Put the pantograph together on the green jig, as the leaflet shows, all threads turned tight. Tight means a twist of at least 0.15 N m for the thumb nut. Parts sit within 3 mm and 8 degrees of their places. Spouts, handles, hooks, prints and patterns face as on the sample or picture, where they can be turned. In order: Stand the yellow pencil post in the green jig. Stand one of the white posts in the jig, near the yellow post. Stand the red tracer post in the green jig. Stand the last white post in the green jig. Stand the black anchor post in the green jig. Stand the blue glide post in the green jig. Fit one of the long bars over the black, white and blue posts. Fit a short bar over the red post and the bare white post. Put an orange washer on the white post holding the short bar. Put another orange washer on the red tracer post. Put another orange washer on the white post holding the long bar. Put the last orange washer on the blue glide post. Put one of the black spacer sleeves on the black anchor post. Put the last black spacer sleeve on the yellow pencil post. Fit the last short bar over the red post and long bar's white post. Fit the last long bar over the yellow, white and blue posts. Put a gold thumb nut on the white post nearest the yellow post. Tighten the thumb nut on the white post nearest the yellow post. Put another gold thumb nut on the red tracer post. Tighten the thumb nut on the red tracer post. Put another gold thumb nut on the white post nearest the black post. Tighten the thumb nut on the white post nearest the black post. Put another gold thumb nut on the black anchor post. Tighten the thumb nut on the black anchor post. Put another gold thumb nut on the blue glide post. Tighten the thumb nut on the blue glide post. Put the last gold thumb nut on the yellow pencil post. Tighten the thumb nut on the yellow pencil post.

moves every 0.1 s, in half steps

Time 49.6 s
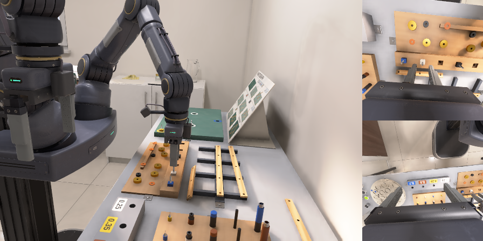C518 R446546353500600500514500599110e385457392 L499591426500600500512500599031e468481477

hold
hold
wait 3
L498512502500498500500
L496524502
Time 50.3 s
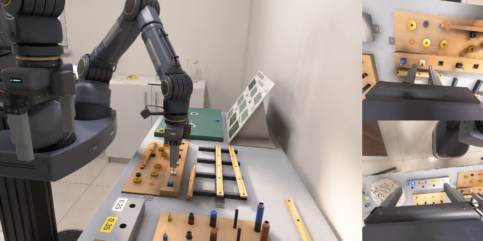C518 R446546353500600500513500599110e385457392 L499593427500600500511500599031e468482477

L496534502500498500500
L498536502
L498530502500498500500
L498518502
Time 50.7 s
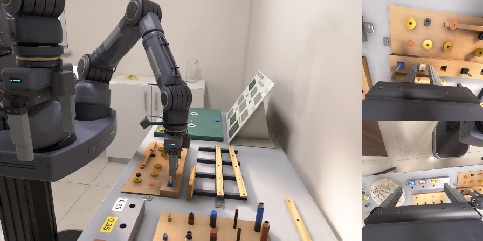C518 R446546353500600500513500599110e385457392 L498600426500600501510499600031e470486474

L498508502
hold
hold
L498498502498500498469
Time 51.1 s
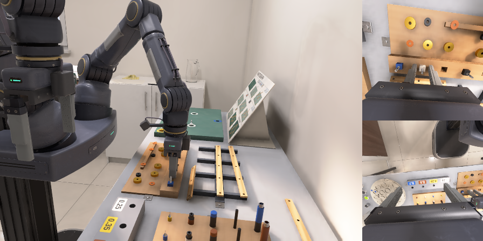C518 R446546353500600500514500599110e385457392 L498601427500600500510500600031e470486473

hold
L498498502500500500500
hold
hold
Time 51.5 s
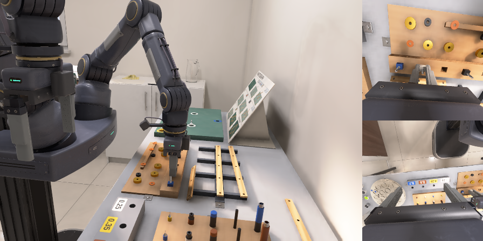C518 R446546353500600500514500599110e385457392 L498601426500600500510500600015e470486473

hold
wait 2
L500484502
L500464504
L500442512
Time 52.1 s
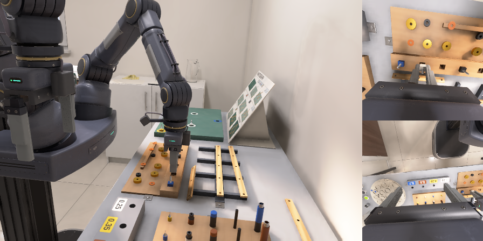C518 R446546353500600500513500599110e385457392 L498598427500600500510500600015e469484475

L501430526
L506440556
L511460586
L515480602
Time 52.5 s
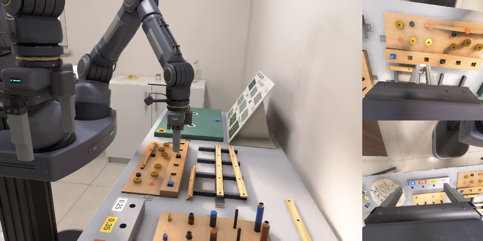C518 R446546353500600500513500599110e385457392 L500585441500600500510500600015e466475486

L515494606
L513500606
L513500608
L515498608
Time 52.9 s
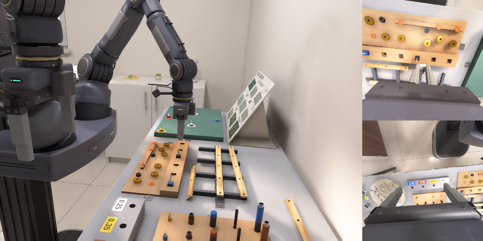C518 R446546353500600500514500599110e385457392 L504585464500600500510500600015e466470501

L515498604500502500500
L513498606
L513500608
L515500606
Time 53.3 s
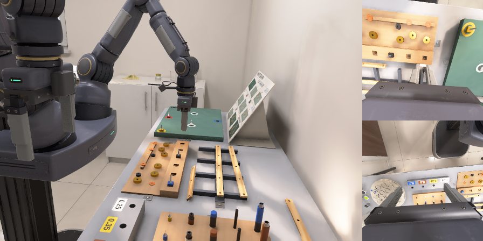C518 R446546353500600500514500599110e385457392 L507585487500600500511500599015e465468515

L515498604
L513498606
L513500604
L515500604
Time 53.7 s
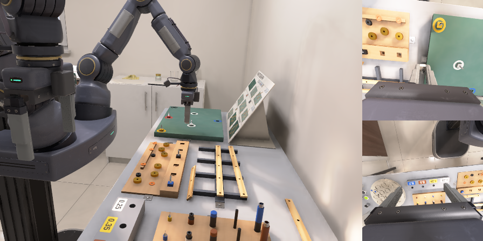C518 R446546353500600500514500599110e385457392 L510585507500600500511500599015e462468528

L515498604
L513498606
L513498604
L515500604
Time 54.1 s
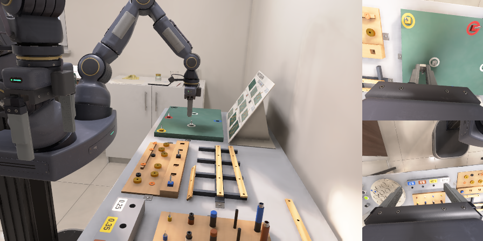C518 R446546353500600500513500599110e385457392 L514585533500600500511501599015e460469538

L515498602
L513498602502502500500
L513498606
L513500604
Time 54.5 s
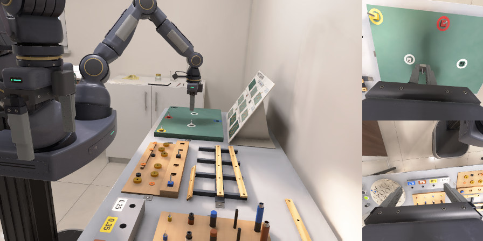C518 R446546353500600500513500599110e385457392 L517585556500600500512500599015e460472546

L515500602
L515500602
L513500604
L513510602
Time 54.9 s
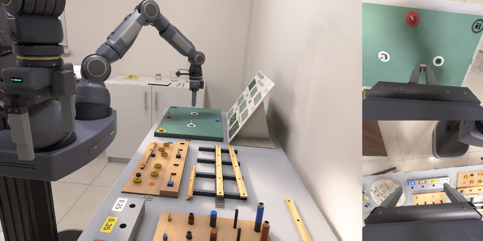C518 R446546353500600500513500599110e385457392 L521585579500600500512500599015e462479554

L511522594
L508542564
L503554534
L500550512
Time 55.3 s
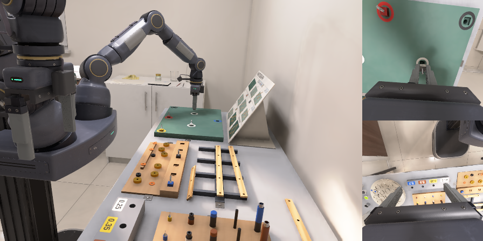C518 R446546353500600500514500599110e385457392 L522595591499600500512500599015e467488561

L500536502
L498518498
L498504498
hold
hold
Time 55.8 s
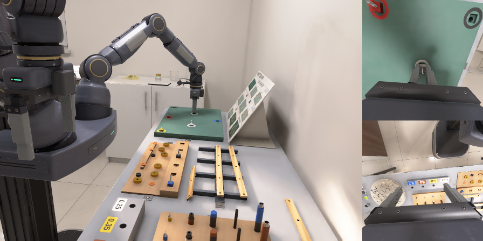C518 R446546353500600500513500599110e385457392 L522599591500600500512500599015e469491562

hold
hold
L498498498
L498498496
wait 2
